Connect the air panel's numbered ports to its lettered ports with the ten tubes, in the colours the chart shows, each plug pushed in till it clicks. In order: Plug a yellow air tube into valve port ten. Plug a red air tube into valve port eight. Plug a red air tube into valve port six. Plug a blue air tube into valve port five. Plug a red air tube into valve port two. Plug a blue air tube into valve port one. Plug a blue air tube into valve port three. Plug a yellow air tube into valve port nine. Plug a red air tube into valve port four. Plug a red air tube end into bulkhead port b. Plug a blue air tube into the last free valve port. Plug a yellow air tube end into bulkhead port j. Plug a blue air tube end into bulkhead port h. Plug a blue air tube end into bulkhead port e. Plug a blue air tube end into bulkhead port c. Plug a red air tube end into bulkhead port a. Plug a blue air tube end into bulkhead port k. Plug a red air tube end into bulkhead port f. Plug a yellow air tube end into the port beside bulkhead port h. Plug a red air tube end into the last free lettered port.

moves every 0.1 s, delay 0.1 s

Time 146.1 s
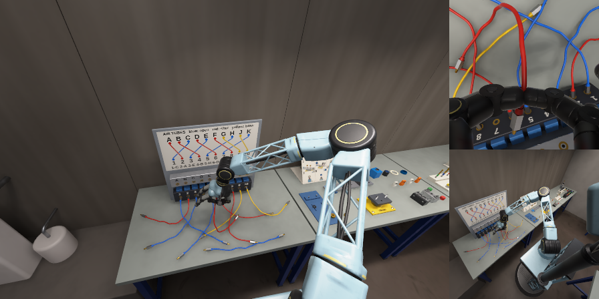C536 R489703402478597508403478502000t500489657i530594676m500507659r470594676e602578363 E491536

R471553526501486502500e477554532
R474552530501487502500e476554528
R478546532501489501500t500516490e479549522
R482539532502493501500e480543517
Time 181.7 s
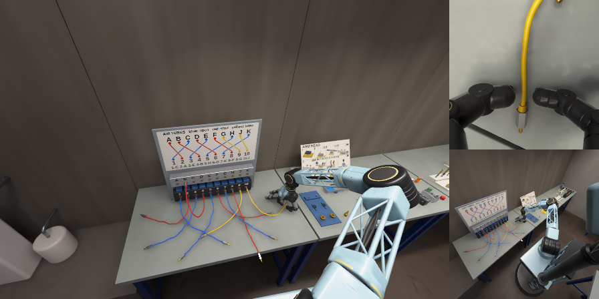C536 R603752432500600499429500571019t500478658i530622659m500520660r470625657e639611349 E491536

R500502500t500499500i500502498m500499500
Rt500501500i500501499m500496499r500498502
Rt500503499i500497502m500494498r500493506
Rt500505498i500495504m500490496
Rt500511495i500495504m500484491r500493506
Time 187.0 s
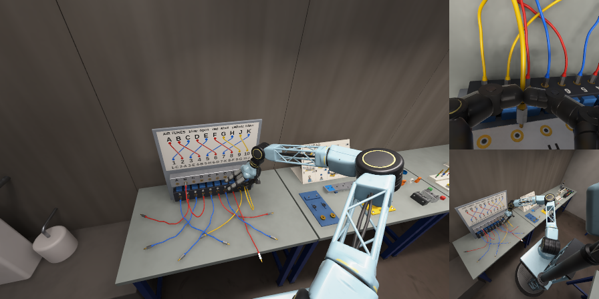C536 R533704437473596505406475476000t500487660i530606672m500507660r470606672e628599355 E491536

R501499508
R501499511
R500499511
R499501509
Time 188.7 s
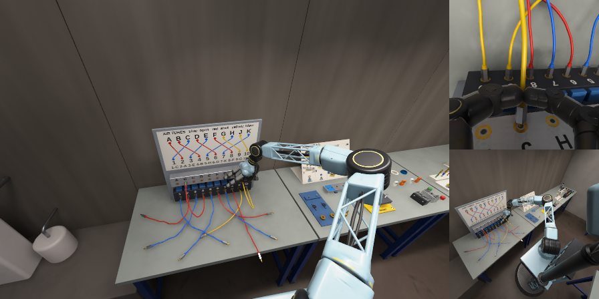C536 R531705445473596506406475476000t500487660i530606672m500508660r470606672e623603360 E491536

R498499512
R497499513
R497500513
R497501510
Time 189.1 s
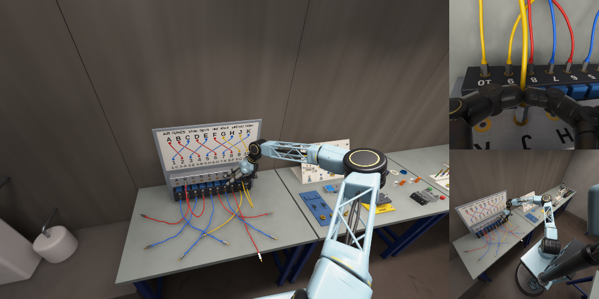C536 R530705449473596506406475476000t500487660i530606672m500508660r470606672e621603362 E491536

R498499508
R498499508
hold
hold
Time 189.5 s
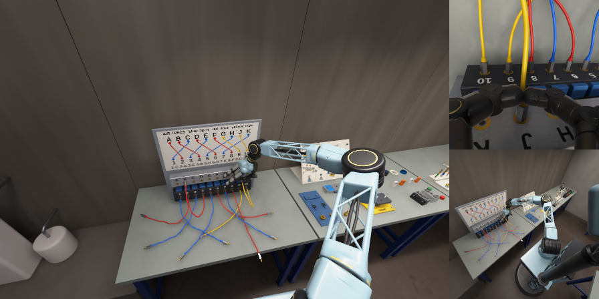C536 R530705449474596506406476476000t500487660i530606672m500508660r470606672e621603363 E491536

hold
R499501505t500520486i500503498m500473481r500503498
R500501500t500513490i500505496m500481487r500505496
R500501498t500501495i500514490m500498495r500513491
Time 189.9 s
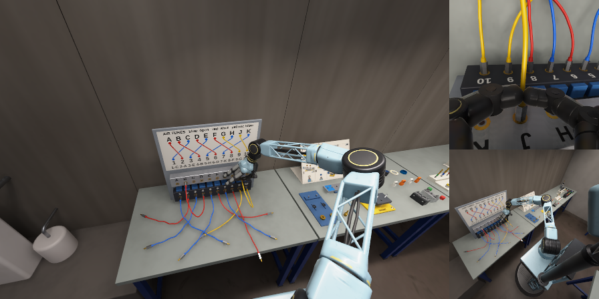C536 R530705449473596506406476476000t500487660i530606672m500508660r470606672e621603362 E491536

R500501498t500492498i500512491m500510499r500511492e503503499
R500501499t500491498m500513500r500518485
R500500499t500490500i500506495m500514502r500512490
Rt500495500i500505496m500506501r500509492
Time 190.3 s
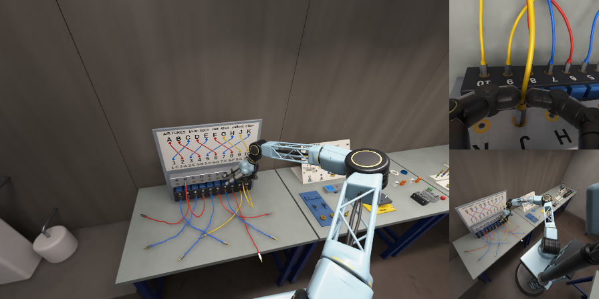C536 R531705447473596506406476476009t500482657i530615665m500514659r470616665e623603360 E491536

R500500499i500505496m500501501r500505496
Ri500505496r500504496
Ri500505496
R500499499t500501501i500505496r500502498
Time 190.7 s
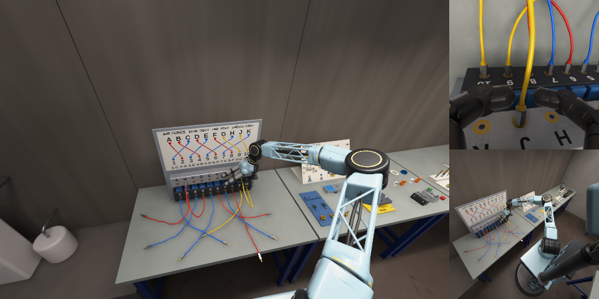C536 R531705446473596506406476476020t500477657i530619662m500520660r470623658e623603360 E491536

R500493497500499500500i500505496
R498486492500497500500
R492479478500490499500
R484477465500482497500i500502498e501485494
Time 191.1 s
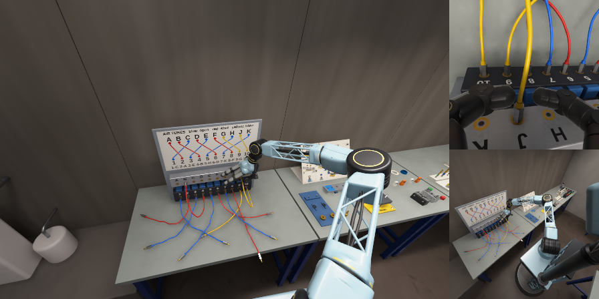C536 R530702445473596506407475474019t500478658i530623658m500520660r470625656e624601359 E491536

R475484454500474496500e497491499
R468495448500468495500e492495504
R463506447500465495500e485500511
R459511449500464495500e479503517
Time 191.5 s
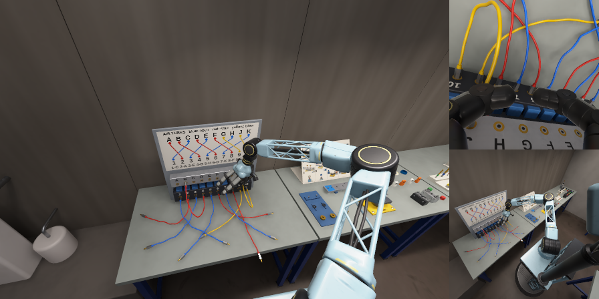C536 R521696427478597498421481442019t500478658i530623659m500520660r470625656e623596358 E491536

R457515451501464496500e474506521
R456517453502465496500e469507523
R455518454502466496500e465508524
R455518455502466497500e461508524
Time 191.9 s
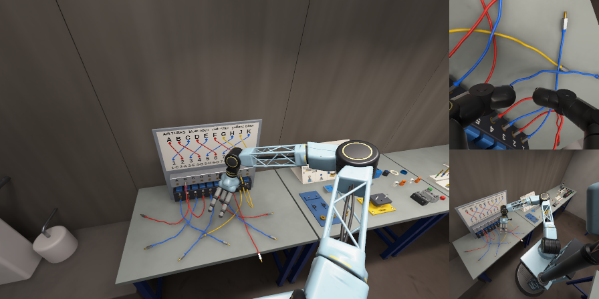C536 R504702405488599491460487409019t500478658i530623659m500520660r470625656e613598366 E491536

R455519456503466497500e459509524
R455520456504466498500e456509523
R454521456504467499500e452511522
R454520456504467499500e449513521
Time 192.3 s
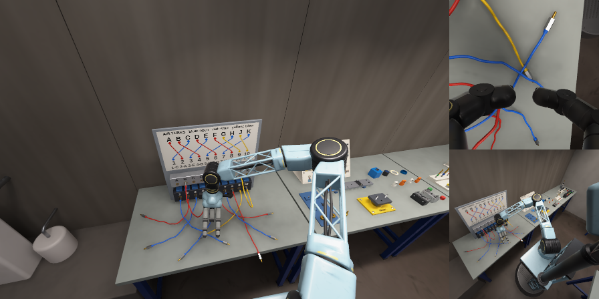C536 R485710386497600492509492401019t500478658i530623659m500520660r470625656e595601376 E491536

R455520457504467500500e447512518
R456521458504468500500e446513516
R460519462503471501500e450513512
R466515468503475501500e458512509
